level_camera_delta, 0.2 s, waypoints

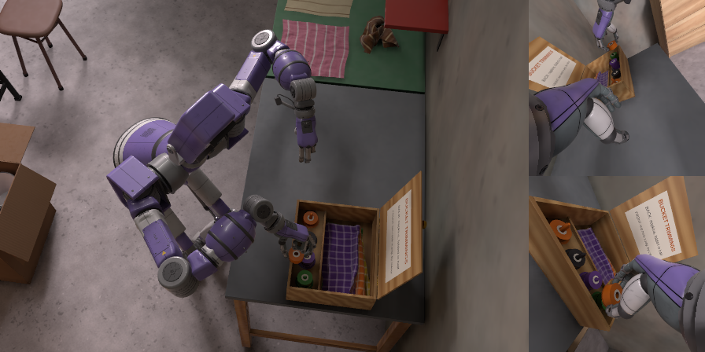R 83 1630 649, 5 89 -45, 99 0 12, 41, tips 15 19 124, 24 75 125, 6 75 125, -10 43 56. L 113 1633 1017, 0 100 0, -16 0 99, 49, tips 15 -14 124, 24 -79 126, 6 -79 125, -10 -40 66. Base. Camera 2583, -1 87 49, 100 1 0

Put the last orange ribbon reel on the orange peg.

R500500500500500500486t501514497i499492499m500494499r500500500 L500500500500500500501t500500500i500500500m500500500r500500500 B499525472
